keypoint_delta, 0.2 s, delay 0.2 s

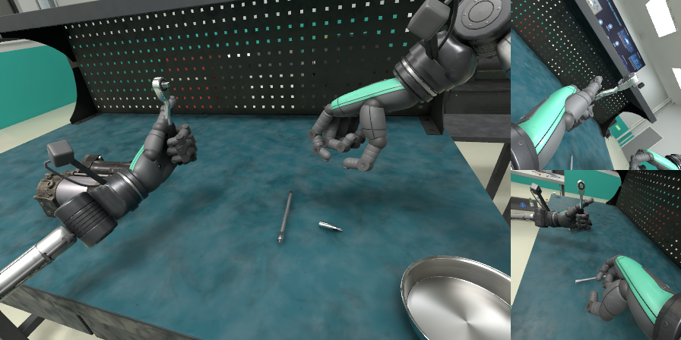R 96 208 339, -31 92 -24, -65 -3 76, 11, tips 18 28 106, 18 65 108, 6 43 74, -10 40 66, -22 39 60. L -103 172 431, 97 -16 18, 21 16 -96, 0, tips 65 -96 79, 22 -39 59, 6 -40 52, -12 -38 52, -29 -47 63. Head 19 13. Camera 1157, -5 51 86, 99 10 0

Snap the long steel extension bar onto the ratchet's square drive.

R452532493543515527526512522t500500500i500500500m500500500r499500500l500499500 L500501500499499501499499501t500500500i500499499m499497501r499499499l500500500 E500500
